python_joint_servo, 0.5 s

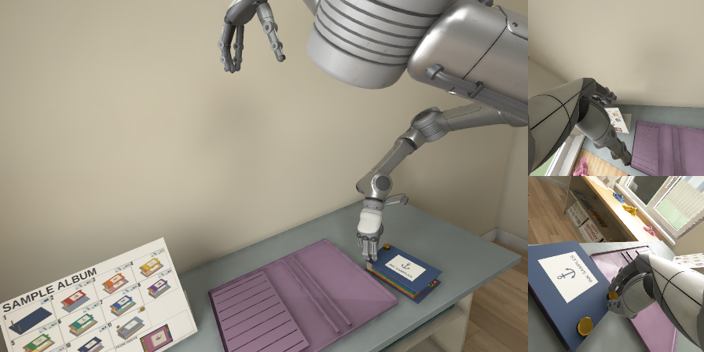R joints 52 56 -80 98 -81 32 132, 492 -115 63, 1 4 -100, 13 99 4, 15, tips 16 34 134, 26 66 135, 7 65 135, -12 47 60. L joints 113 43 -58 79 80 -101 59, 691 74 706, 0 0 -100, -100 0 0, 104, tips 9 10 133, 25 -112 135, 6 -113 135, -11 -113 131. Torso joints 810. Base. Camera 379 609 690, 51 -77 -38, -86 -48 -18
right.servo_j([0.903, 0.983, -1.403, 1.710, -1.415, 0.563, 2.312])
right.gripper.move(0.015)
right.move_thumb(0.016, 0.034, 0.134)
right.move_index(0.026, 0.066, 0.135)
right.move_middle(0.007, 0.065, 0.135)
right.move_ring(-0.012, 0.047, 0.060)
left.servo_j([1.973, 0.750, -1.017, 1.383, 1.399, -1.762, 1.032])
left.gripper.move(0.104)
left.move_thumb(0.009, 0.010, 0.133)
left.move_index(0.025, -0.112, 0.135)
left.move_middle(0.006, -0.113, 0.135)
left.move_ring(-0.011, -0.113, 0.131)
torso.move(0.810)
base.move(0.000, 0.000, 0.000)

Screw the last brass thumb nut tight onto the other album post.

right.servo_j([0.888, 0.931, -1.356, 1.620, -1.255, 0.756, 1.945])
right.gripper.move(0.022)
right.move_thumb(0.016, 0.031, 0.134)
right.move_index(0.026, 0.070, 0.135)
right.move_middle(0.007, 0.070, 0.135)
